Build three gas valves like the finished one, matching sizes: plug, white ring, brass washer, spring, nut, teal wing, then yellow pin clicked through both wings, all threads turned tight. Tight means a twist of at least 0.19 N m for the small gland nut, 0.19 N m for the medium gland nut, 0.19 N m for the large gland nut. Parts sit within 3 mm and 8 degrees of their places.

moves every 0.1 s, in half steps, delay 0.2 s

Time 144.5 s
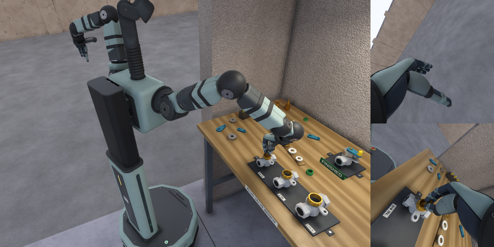C536 R576681439499600500473500596001t512533604i520545604m506549605r491536547e529589419 L338626612498600502542503409081t513510603i518411604m503411605r489410602e404558558

R498464498t502514494i499496498m499493497e500468500 L496470501e500468500
R496480499t501508497i500498500m500499500e502482500 L496486501e500480500
Rt499492503i501505502m500504503r500500501 L498496500e500494500
Rt500495503i501501502m500500503r501498508
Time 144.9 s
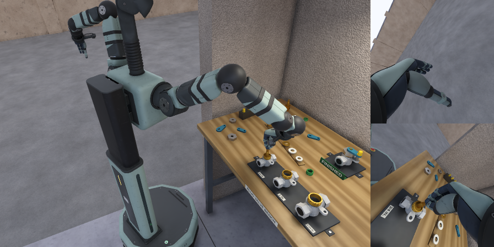C536 R576674439500600500473500596000t513540602i519543603m505543603r491536547e529583419 L337620613498600502542503409081t513510603i518411604m503411605r489410602e404552558

Rt500498502i500498501m500498502
Rt500499500i500498500m500499500
Rt501509497i499495498m500496498r500500501
Rt501515494i498492497m499493496r500500498
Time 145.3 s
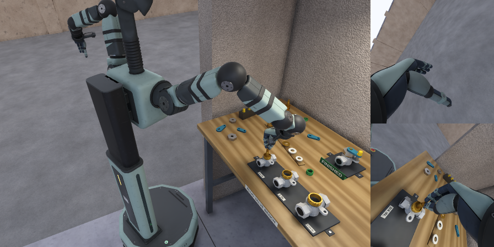C536 R576674439499600500473500596000t513535605i520544606m505544606r492534555e529583419 L338620613498600502542503409081t513510603i518411604m503411605r489410602e404552558

R498498500t502518493i498492497m499492496
Rt501507498i499496499m500496499r500500498
Rt500502500i500498499m500499500r500500498
Rr500500498
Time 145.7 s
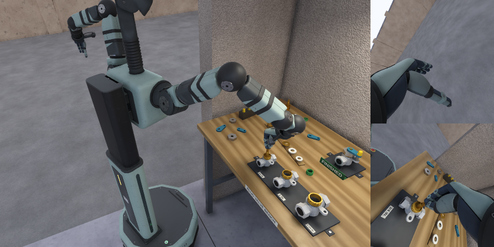C536 R576674439499600500473500596000t513538604i520543606m505543605r492534553e529583419 L337620613498600502542503409081t513510603i518411604m503411605r489410602e404552558

Rt500500499i500500499m500500499
Rt500493500i501506500m501507500r500500501
Rt500486501i501513501m501513500r500500504
Rt500485500i501513500m500513500
Rt500489500i499510500r500500503
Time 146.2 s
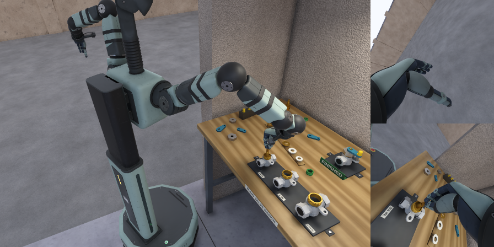C536 R576674439499600500473500596004t513532604i521548605m506549605r492534552e529583420 L337620613498600502542503409081t513510603i518411604m503411605r489410602e404552558

hold
hold
hold
R498500502
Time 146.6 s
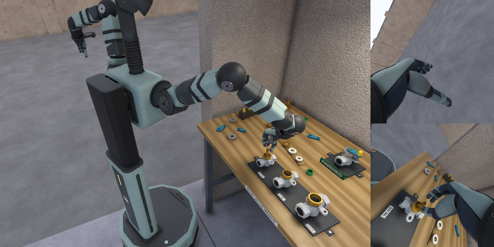C536 R576674439499600500473500596023t513522604i520558605m505557605r492534555e529583420 L337620613498600502542503409081t513510603i518411604m503411605r489410602e404552558

R499502504
R498502502
R498502500
hold
